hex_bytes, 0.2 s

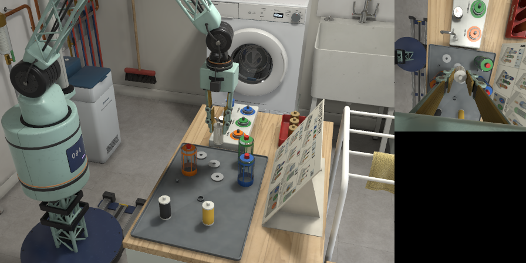R 65 857 1322, 0 100 -2, 95 0 -30, 36. Base. Camera 1035, -1 55 83, 100 2 0

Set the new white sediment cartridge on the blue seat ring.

A5184C7B2800800800D7C800800800
